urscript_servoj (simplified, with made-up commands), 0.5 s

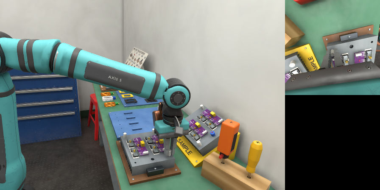R joints 57 0 106 0 73 -104, 382 -495 58, 0 0 -100, -73 68 0, 11. Base. Camera -185 -689 497, 82 45 -36, 49 -87 3
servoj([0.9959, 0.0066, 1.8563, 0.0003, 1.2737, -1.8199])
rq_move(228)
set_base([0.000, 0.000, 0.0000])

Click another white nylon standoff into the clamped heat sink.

servoj([0.9955, 0.0168, 1.8810, 0.0001, 1.2406, -1.8194])
rq_move(254)
set_base([0.000, 0.000, 0.0001])
